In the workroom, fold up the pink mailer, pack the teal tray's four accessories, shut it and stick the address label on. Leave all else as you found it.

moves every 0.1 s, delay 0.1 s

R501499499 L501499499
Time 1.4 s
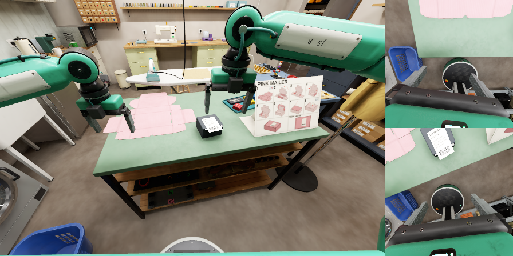C542 R526561337499600500600501500110e613520307 L432578334501600500600499500110e354537284 E499541

B503500501
B511502503
R500500500 B521504506
B531506510
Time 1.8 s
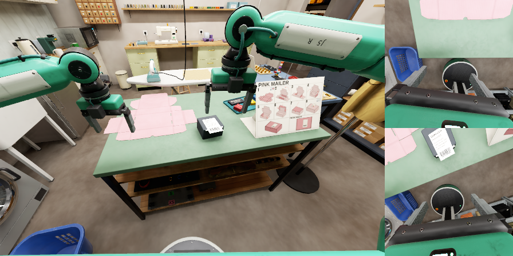C542 R526561338499600500600501500110e613520309 L432578334501600500600499500110e353538285 E499541

B540507513
B547508514
B551509515
B553509516
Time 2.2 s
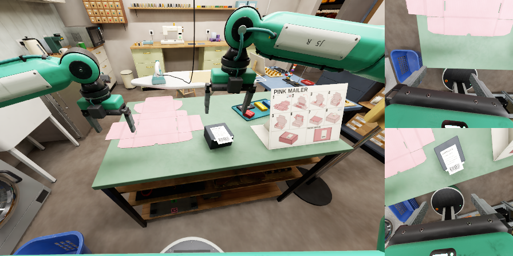C542 R526562337499600500600501500110e614520304 L432579334501600500600499500110e355537282 E499541

B553509516
B551509516
B547509515
B541507513
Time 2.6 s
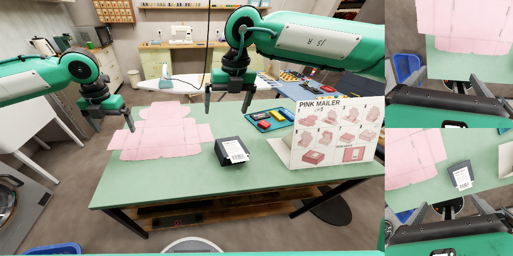C542 R526561337499600500600501500110e613519307 L432579334501600500600499500110e354537283 E499541

B532505510
B523504507
B512502503
hold
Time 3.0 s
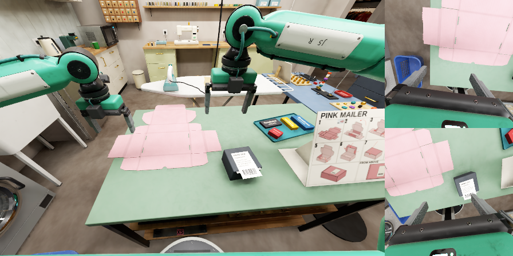C542 R526561336500600499600500500110e614519306 L432579333501600500600499500110e354537283 E499541

hold
hold
hold
hold
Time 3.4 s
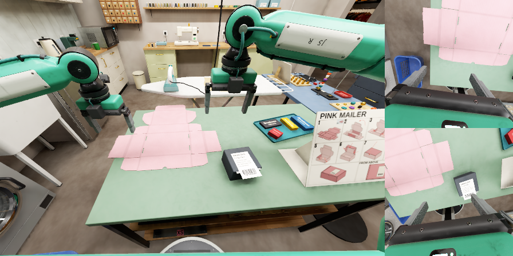C542 R526561337499600500600501500110e613520307 L432578334501600500600499500110e354537284 E499541

hold
hold
hold
hold
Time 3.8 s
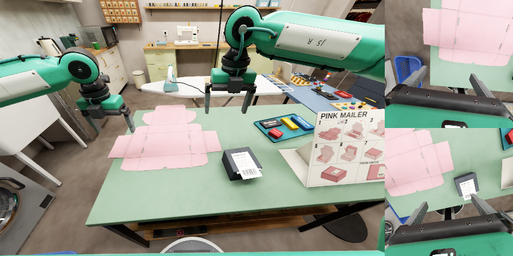C542 R526561337499600500600501500110e613520307 L432578334501600500600499500110e354537284 E499541

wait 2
R498500498500500501500
R495501496499501503500
R491501494498502505500e500501501
R487501493497503507500
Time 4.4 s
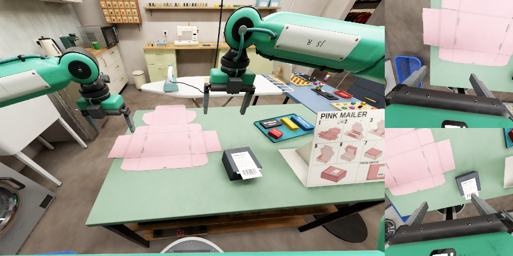C542 R523562336495600498600505498110e613520307 L432579334501600500600499500110e354537284 E499541

R484502491496504509500e500501500
R480502489495505511500e500501500
R476500488493507513500e500503501
R473499486492508514500e500504502
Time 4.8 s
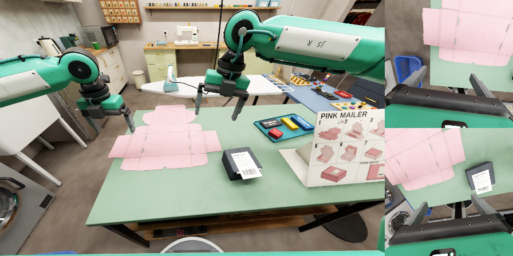C542 R513563331476597490597522487110e613520307 L432578334501600500600499500110e354537284 E499541

R470497485490509515500e500504502
R467494484488511517500e501504502
R466490484487513519500e502504501
R465486485485515519500e502505501
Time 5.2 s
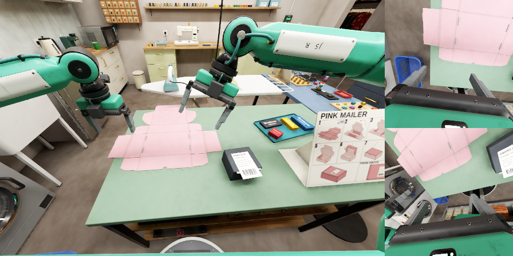C542 R500560326453587481586540469110e614521308 L432579334501600500600499500110e354537284 E499541

R464483486482516520500e501506502
R464479490480518520500e501506502
R466474494477520520500e502506502
R468471498475521520500e502506502
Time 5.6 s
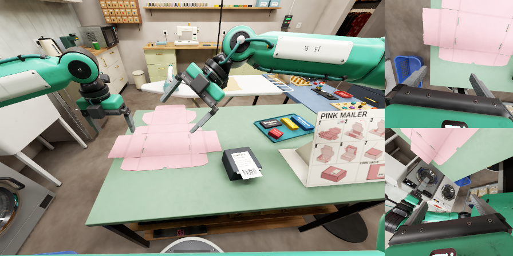C542 R484551322425562476560547435110e614522308 L432578334501600500600499500110e354537284 E499541

R472470504473523520500e502507502
R476469511471524520500e503508502
R481470519469525520500e502508502
R486473526468526519500
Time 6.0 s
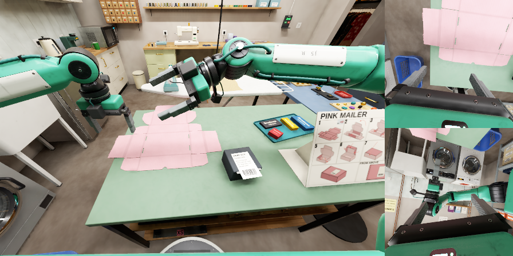C542 R473538327405527487519523405110e615524308 L432579334501600500600499500110e354537284 E499541

R492478533466528518500
R499483539465528517500
R506491543465529517500
R511499545464530516500
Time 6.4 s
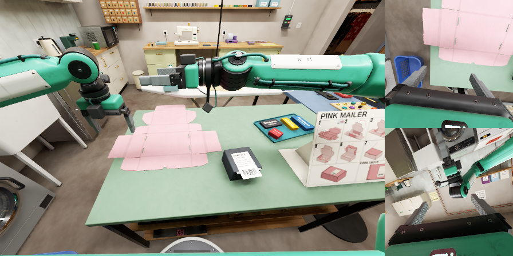C542 R472531344402503522478470407110e615526309 L432578334501600500600499500110e354537284 E499541

R513506542461529515500e496506505
R512511535458528515500
R509518525457525514500
R506523513458522511500e487501509
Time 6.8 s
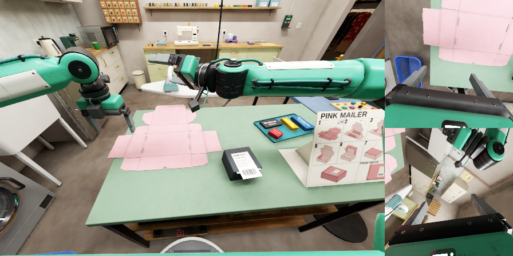C542 R477537360418508557462418457110e613527311 L432578334501600500600499500110e354537284 E499541

R504528504460520508500e484502510
R505531497462520506500e484500509
R506535489463520503500e484498508
R508537482465519500500e485497507
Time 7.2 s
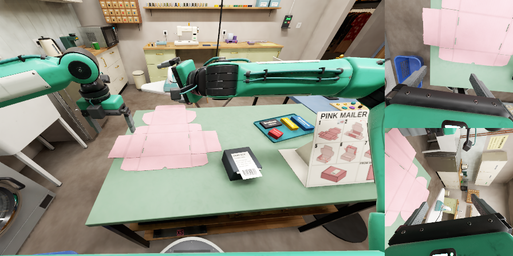C542 R479551359436539566468408523110e607527315 L432579334501600500600499500110e354537284 E499541

R509536476467517498500e486499507
R511534472468517496500e487500507
R513532467471516494500e486500506
R514529464473515492500e487500506
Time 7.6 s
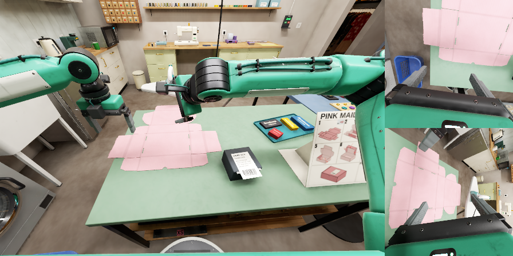C542 R483567347454571554477432570110e601527317 L432579334501600500600499500110e354537284 E499541

R515524462475513491500e488500505
R516519462478511490500e489501505
R516516463480510489500
R516512464482509489500
